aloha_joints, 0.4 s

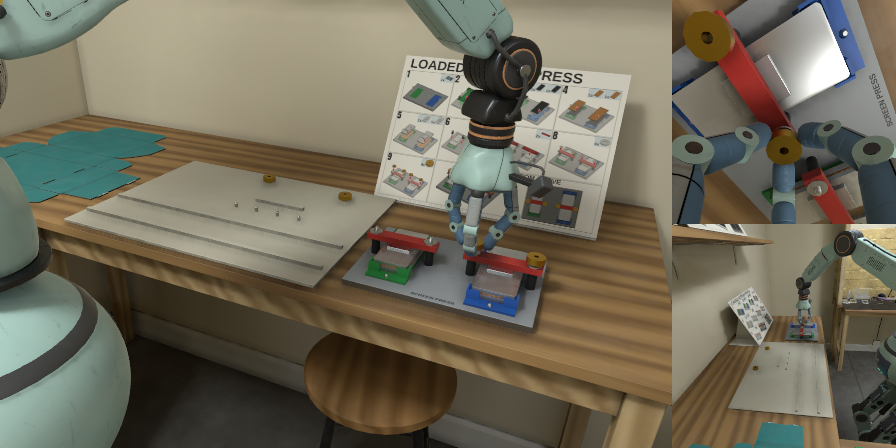R joints 40 49 78 7 48 -165, 446 -389 68, 1 0 -100, -50 86 0, 24, tips 0 -20 147, 17 11 147, -18 10 147. Torso joints 289. Base. Camera -289 -496 424, 83 37 -42, 42 -91 3
[0.699, 0.853, 1.364, 0.114, 0.830, -2.872, 0.17, 0.000, -0.020, 0.147, 0.017, 0.011, 0.147, -0.018, 0.010, 0.147, 0.289, 0.000, 0.000, 0.000]

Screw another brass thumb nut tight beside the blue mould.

[0.698, 0.853, 1.367, 0.112, 0.825, -2.463, 0.05, 0.000, -0.009, 0.142, 0.004, 0.001, 0.139, -0.004, 0.003, 0.139, 0.289, 0.000, 0.000, 0.000]
